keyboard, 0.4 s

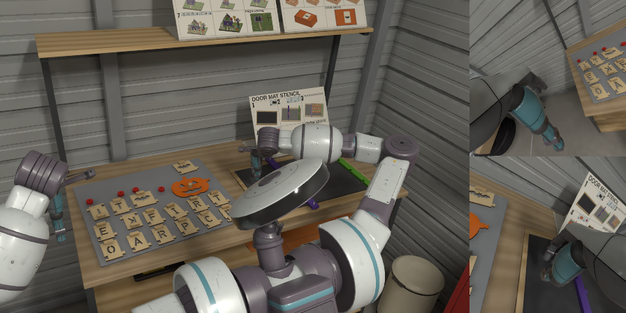R 141 940 1394, 2 100 1, -4 -1 100, 21, tips 22 37 153, 29 78 154, 6 79 154. L -430 718 795, -1 100 0, 66 0 -75, 119, tips 21 14 152, 30 -130 154, 6 -130 154. Base. Camera 1021, 3 53 85, 100 -6 0

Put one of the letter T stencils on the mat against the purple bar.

R> a88 f1 s33 q13 z3 thumb 0 -5 1 index 0 6 1 middle 0 3 1
